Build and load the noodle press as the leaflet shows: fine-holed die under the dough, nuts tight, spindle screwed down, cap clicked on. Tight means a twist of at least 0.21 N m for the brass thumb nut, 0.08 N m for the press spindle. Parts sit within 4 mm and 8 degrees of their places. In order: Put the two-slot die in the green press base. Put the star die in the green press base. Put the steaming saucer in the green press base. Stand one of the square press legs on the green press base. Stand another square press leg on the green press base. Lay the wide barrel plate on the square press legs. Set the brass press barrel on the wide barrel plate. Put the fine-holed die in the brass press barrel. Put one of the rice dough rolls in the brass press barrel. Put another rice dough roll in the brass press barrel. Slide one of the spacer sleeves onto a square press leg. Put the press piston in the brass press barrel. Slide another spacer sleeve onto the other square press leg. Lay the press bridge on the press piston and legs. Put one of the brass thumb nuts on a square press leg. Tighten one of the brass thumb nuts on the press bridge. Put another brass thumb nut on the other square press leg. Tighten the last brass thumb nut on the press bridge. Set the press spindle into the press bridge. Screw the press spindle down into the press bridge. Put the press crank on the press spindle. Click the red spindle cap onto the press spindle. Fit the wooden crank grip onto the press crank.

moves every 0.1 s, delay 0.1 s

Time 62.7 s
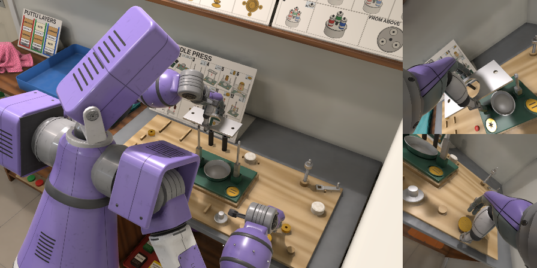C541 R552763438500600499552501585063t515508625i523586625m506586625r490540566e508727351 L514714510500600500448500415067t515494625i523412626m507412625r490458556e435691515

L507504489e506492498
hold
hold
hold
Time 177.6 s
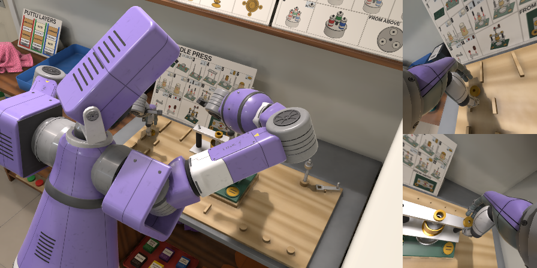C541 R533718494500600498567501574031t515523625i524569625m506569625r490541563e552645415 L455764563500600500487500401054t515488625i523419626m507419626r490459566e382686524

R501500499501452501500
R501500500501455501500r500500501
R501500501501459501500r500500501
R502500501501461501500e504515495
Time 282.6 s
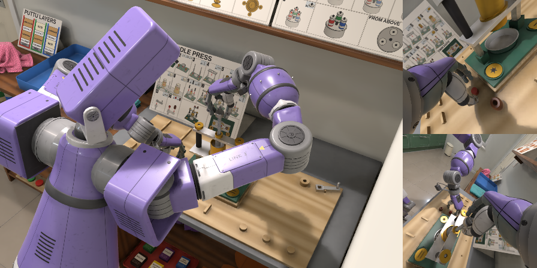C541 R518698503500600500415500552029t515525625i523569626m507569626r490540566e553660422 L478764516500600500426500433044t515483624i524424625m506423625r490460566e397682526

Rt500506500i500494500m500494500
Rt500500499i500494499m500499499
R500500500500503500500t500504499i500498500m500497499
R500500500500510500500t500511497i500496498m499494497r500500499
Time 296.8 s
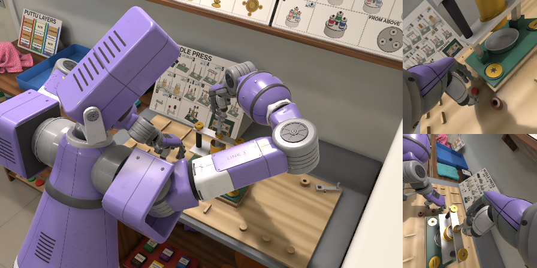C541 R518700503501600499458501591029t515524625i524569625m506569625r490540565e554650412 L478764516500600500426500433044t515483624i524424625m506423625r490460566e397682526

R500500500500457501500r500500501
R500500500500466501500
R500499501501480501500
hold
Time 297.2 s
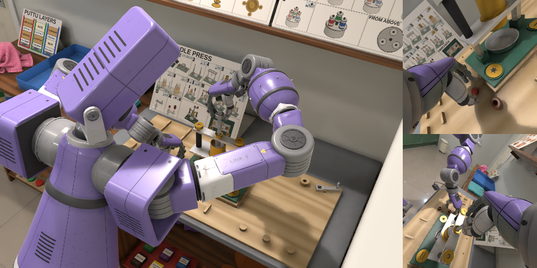C541 R518700503500600500416500555029t515524625i524569625m506569625r490540566e554662420 L478764516500600500426500433044t515483624i524424625m506423625r490460566e397682526

hold
hold
Rt500506500i500496501m500495500
R500500500499501499500
Rt500506500i500495500m500495500
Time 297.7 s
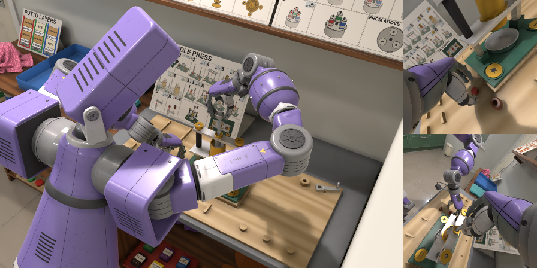C541 R518700503500600500415499553028t515525625i524568625m506568625r490540566e554663422 L478764516500600500426500433044t515483624i524424625m506423625r490460566e397682526

R500500499500501500500t500500499i500493500m500499500
R500500500500508500500t500503499i500497499m500499499
R500501500500518500500t501510498i499496499m500496499r500500499
R501501500500533500500t501516496i499495497m500493497r500500497
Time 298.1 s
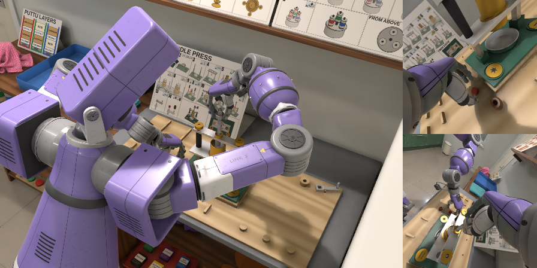C541 R518700503500600500418500557023t515527625i524563626m506566626r490540566e554662421 L478764516500600500426500433044t515483624i524424625m506423625r490460566e397682526

R501500500501545500500t502514497e504486475
R500500500501549500500t502514496i499493498m500492497r500500497
R500500500501550500500t501515496i498492498r500500497
R500500500500549500500t501516495i498491498m499491497
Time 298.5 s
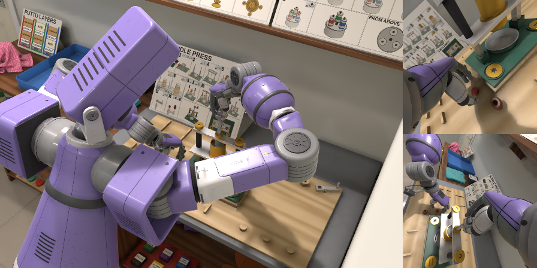C541 R518700503501600500461501592020t515530624i524564625m506566625r490540563e555658413 L478763516500600500426500433044t515483624i524424625m506423625r490460566e397682526

R500500500500550500500r500500497e494481511
R501500501500552500500
R501500501501556500500r500501497e484479534
R501500500501558500500
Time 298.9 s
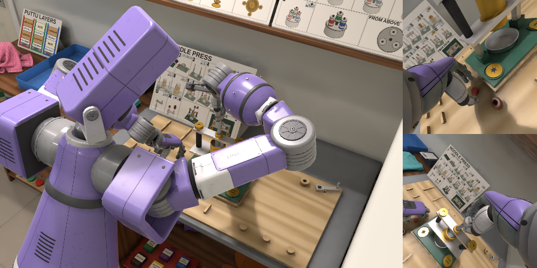C541 R518700503500600499531501595020t516530624i524564626m506566625r490540559e553650417 L478764516500600500426500433044t515483624i524424625m506423625r490460566e397682526

R502500500500557500500e475482544
R502500500500557500500r500501498
R501501499499558499500e466482543
R501501499499554499500e463474534
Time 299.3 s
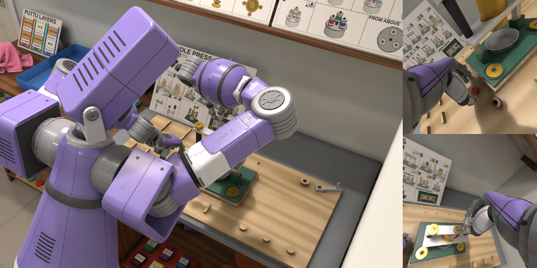C541 R518700503499600500591500542020t516529624i524563626m505564625r490541557e543644434 L478764516500600500426500433044t515483624i524424625m506423625r490460566e397682526

R501500499499544499500e464472525
R501500499500532499500e473480516
R501500499500516500500
hold
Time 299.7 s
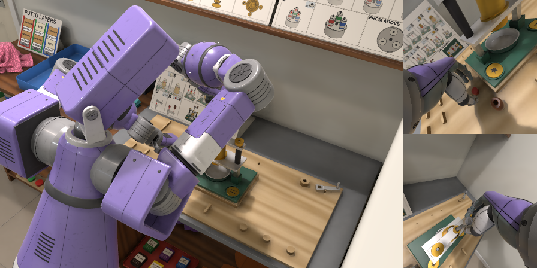C541 R518700503500600500598499479020t516529624i524563626m505564625r490542556e530634446 L478763516500600500426500433044t515483624i524424625m506423625r490460566e397682526

Rt499517495m501493497r499501500
hold
R500500500500500500500
hold
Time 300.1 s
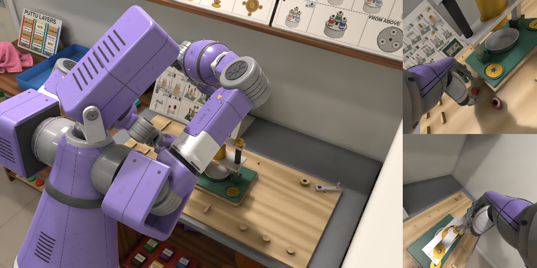C541 R518700503500600500597500474020t516529625i524563626m506564625r489543556e529634447 L478764516500600500426500433044t515483624i524424625m506423625r490460566e397682526

hold
hold
R500500500500500500500
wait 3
R501500499500499500500t499515496i499493498m500493498
R501500498500497500500t500506499i499497499m500497499
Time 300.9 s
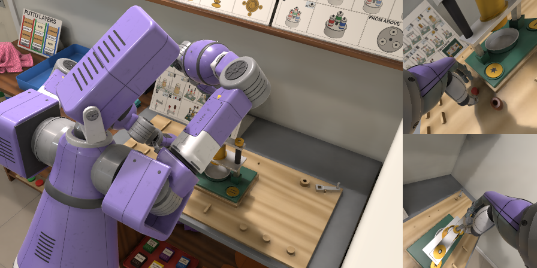C541 R518700503500600500596499473020t515529624i524563626m507565625r489543556e528634447 L478764516500600500426500433044t515483624i524424625m506423625r490460566e397682526

R501500498500490500500t500499500i500501500m500501500
R501500499500481500500
R500500499500465500500t499499500i500502500m500502500
R500500500500451500500t499499500i500503500m500503500e525498467
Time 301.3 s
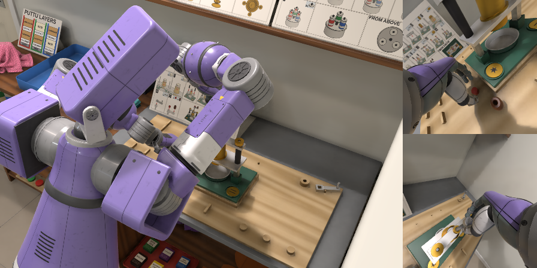C541 R518700503500600500599499487024t516526625i524564626m507566625r489543556e531634445 L478764516500600500426500433044t515483624i524424625m506423625r490460566e397682526

R500500499500444501500t499498500i500504500m500504500
R500499499500442501500t500497499m500502500e532507453
R499500500500441500500t500499500i500503500r500499502
R499499500501442500500i500501500r500499505
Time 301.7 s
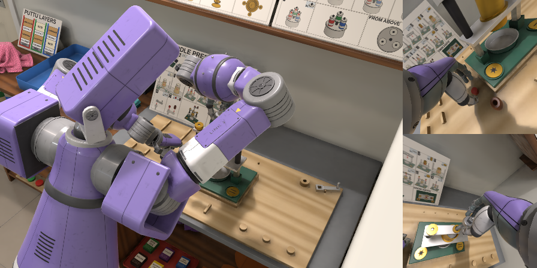C541 R518700503500600499582501558029t515524625i524568626m507569625r489543556e542635429 L478764516500600500426500433044t515483624i524424625m506423625r490460566e397682526

R499500500501444501500t500501500r501497506e524524460
R500500499501447501500r501498506
R500499500501451500500r501499505
R500499500501452500500
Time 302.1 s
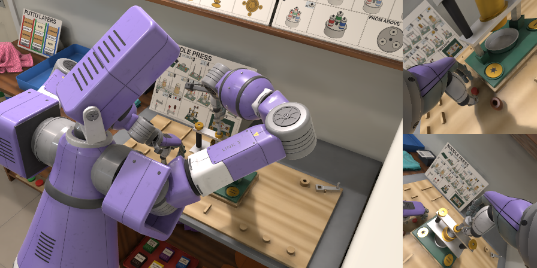C541 R518700503500600499517501599030t516524625i524569626m507569625r490540562e551643414 L478764516500600500426500433044t515483624i524424625m506423625r490460566e397682526

R500499501500453501500r500500502
R501500501500452501500e507538511
R501500501500451501500e504542522
R501501500500456501500
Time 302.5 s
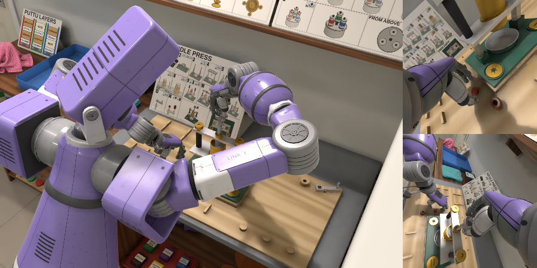C541 R518700503501600500451501587029t516525624i524569626m507569625r490540565e554654413 L478763516500600500426500433044t515483624i524424625m506423625r490460566e397682526

R499499500501465501500
R499501499500480500500
R500500500500493500500
hold
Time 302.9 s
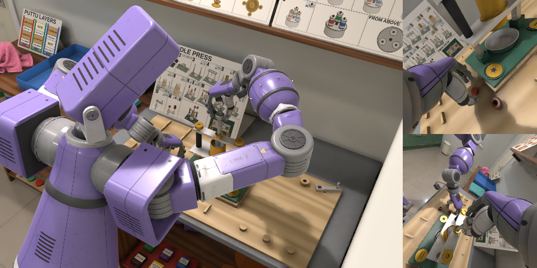C541 R518700503500600500416500554029t516525624i524569626m507569625r490540566e554663421 L478764516500600500426500433044t515483624i524424625m506423625r490460566e397682526

hold
R500500500t499502500i500497500m500498500
Rt499505500i500494500m500495500
Ri500494500m500495500
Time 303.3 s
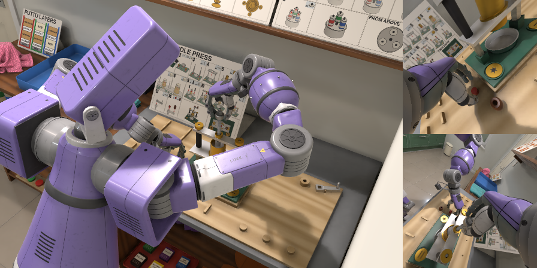C541 R518700503500600500415500553027t515526624i524568626m507568625r490540566e554663421 L478764516500600500426500433044t515483624i524424625m506423625r490460566e397682526

R500500500500501500500t500505500i500494500m500495500
R500500500500508500500t500500499m500500499
R500500500500518500500t501507498i499496498m500496498
R501501500499532500500t502513496i498495497m499494497r500500498e504489480
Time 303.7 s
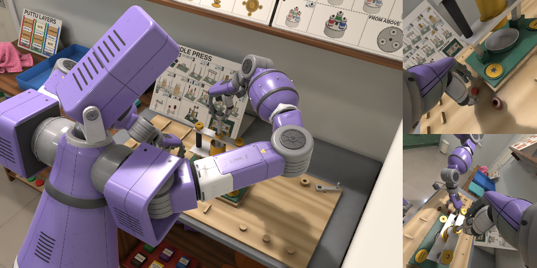C541 R518700503500600500420500560023t514527625i525563626m507566626r490540566e554662420 L478764516500600500426500433044t515483624i524424625m506423625r490460566e397682526

R501501500500543500500i498495498r500500497
R500500500500548500500t501513497m499493498
R500500500501549500500t501513497i499492498m500492498r500500497
R501500500500549500500t501515496i499491497m500491497r500500497
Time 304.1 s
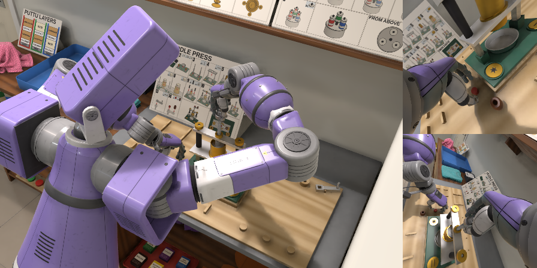C541 R518700503500600499469501595020t515529624i524564625m506566625r490540563e555657413 L478764516500600500426500433044t515483624i524424625m506423625r490460566e397682526

R501500500500549500500
R501500500500552500500t500514496r500500497e491481522
R501500500500556500500
R501500500500557500500e480479540
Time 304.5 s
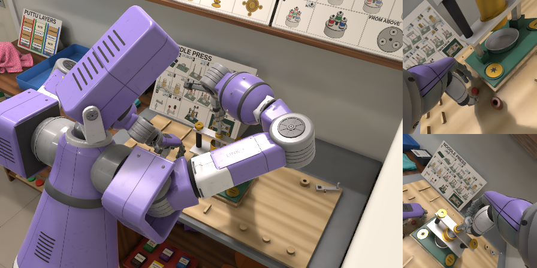C541 R518700503500600500539501592020t516529624i525563625m506565625r490540559e553651416 L478763516500600500426500433044t515483624i524424625m506423625r490460566e397682526

R502500500500557499500r500501498
R502500500500558499500e472485545
R501501499500558499500e468485543
R501500499499555499500i498492498m500493497r500501499e462473535
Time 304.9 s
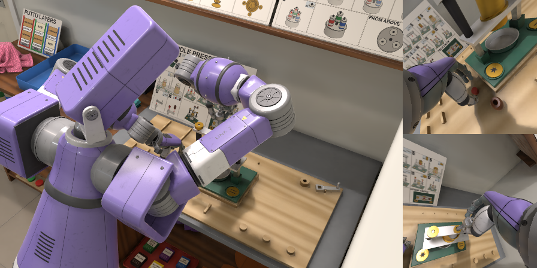C541 R518701503499600500594500534020t516528624i524562625m506564625r490541557e544644434 L478764516500600500426500433044t515483624i524424625m506423625r490460566e397682526

R501500499499545499500e464472525
R501500499500532499500e472479516
R501500498500517500500t499516496m500493498r499501499
hold
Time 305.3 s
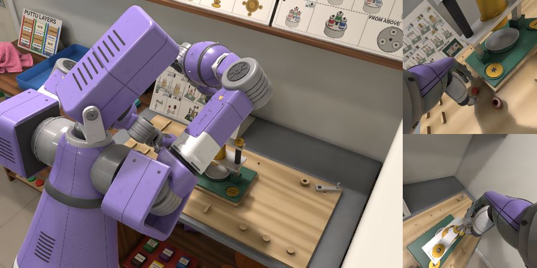C541 R518701503500600500597500476020t515528624i524562625m506564625r490542556e530634446 L478763516500600500426500433044t515483624i524424625m506423625r490460566e397682526

R501500499500500500500
R500500499
hold
Rt500512497i499496499m500495498
Rt500503499i500499499m500499499
R500500499500498500500t500499500i500501500m500501500
R500500499500490500500t500499500i500501500m500501500
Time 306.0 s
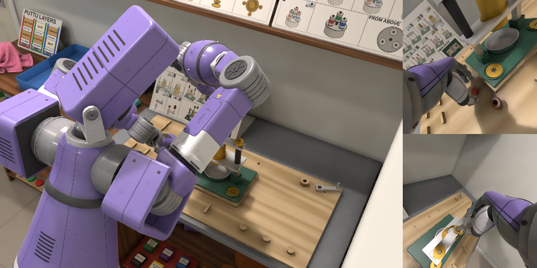C541 R518701503501600500597499474022t515527625i524563625m506565625r489543555e528633447 L478764516500600500426500433044t515483624i524424625m506423625r490460566e397682526

R500500499500478501500t500498500i500502500m500502500
R500500500500462501500t499498500i500502500m500503500
R500500500500449500500t499497500i500503500m500504500e525498466
R500500500500443500500t500498500
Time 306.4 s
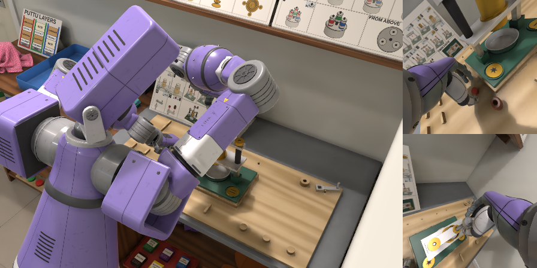C541 R518701503500600500599500513027t515524625i524565625m506567625r489543555e533633442 L478764516500600500426500433044t515483624i524424625m506423625r490460566e397682526

R499500499500443500500t500499500i500503500m500501500r500499502e532509455
R499499500500443501500t500501500r500499505
R500500500500443501500e528520455
R500501500501445501500r501499505
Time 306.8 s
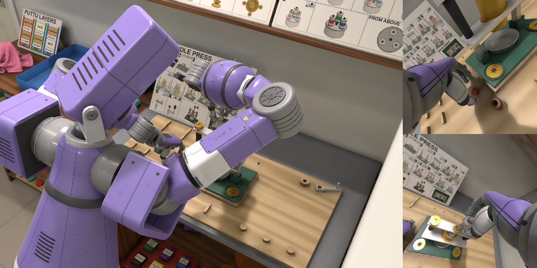C541 R518700503501600499559501581030t515523625i524568625m506569625r489542559e545636424 L478763516500600500426500433044t515483624i524424625m506423625r490460566e397682526

R500500500501447501500t500501500i499500500r501499505
R500499500501451501500r500499505e512519479
R501499501501454501500
R500499501501455501500e509528501
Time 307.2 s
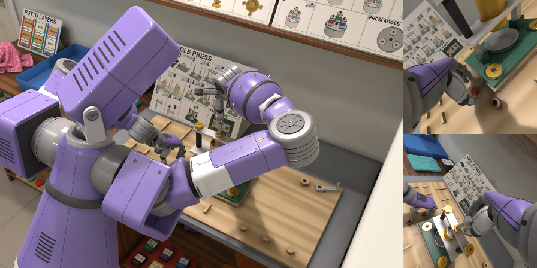C541 R518701503501600499490501599030t515524625i523569625m506569625r490540565e552645412 L478764516500600500426500433044t515483624i524424625m506423625r490460566e397682526

R500499501500453501500r500500501e508540511
R501501500500452501500e504540521
R501500500500458501500
R500501500500466500500
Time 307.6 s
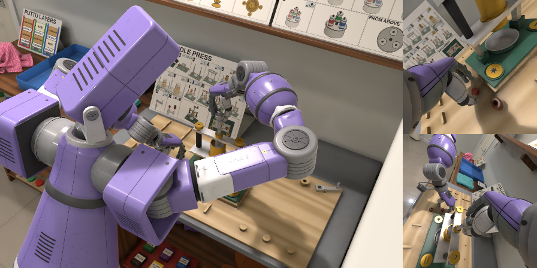C541 R518701503500600500430500572029t515524625i523569625m506569625r490540566e555658415 L478764516500600500426500433044t515483624i524424625m506423625r490460566e397682526

R499499500500480500500
hold
hold
hold
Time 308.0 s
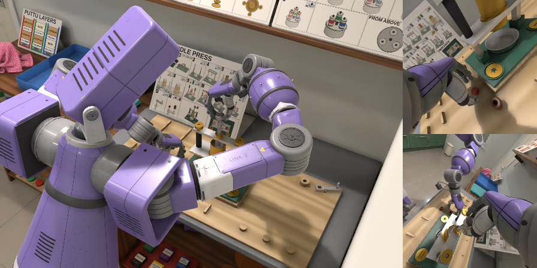C541 R518700503500600500415500552029t515524625i523569625m506569625r490540566e554662421 L478763516500600500426500433044t515483624i524424625m506423625r490460566e397682526

R500500501500501500500t500506500i500495500m500495500
hold
Rt500506500i500495500m500495500
R501500500500501500500t500501500i500495500m500500499
R501501500500508500500t500506498i500498499m500497498
